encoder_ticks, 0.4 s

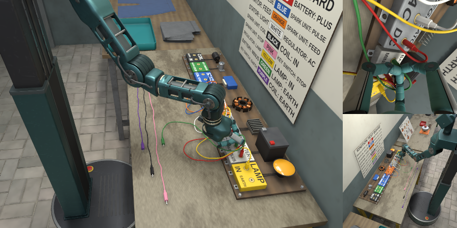R joints 35 31 64 4 -90 -35, 581 -265 64, 72 2 -69, 69 -1 72, 1, tips 0 -5 133, 9 5 137, -9 5 137. Torso joints 746. Base. Camera 233 -894 755, 13 75 -65, 99 -14 3
2448,2403,2771,2099,1022,1645,1,0,-5,133,9,5,137,-9,5,137,746,0,0,2048

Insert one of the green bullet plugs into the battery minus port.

2448,2404,2765,2099,1028,1645,0,0,2,128,-8,-5,122,8,-5,122,745,0,0,2048
